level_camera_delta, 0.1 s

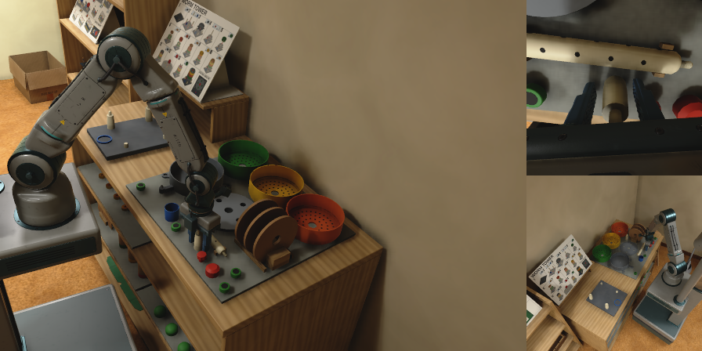R -81 915 963, 0 100 0, 77 0 -64, 44. Camera 942, 6 57 82, 99 -11 0

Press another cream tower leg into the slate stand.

R500500500500500500500
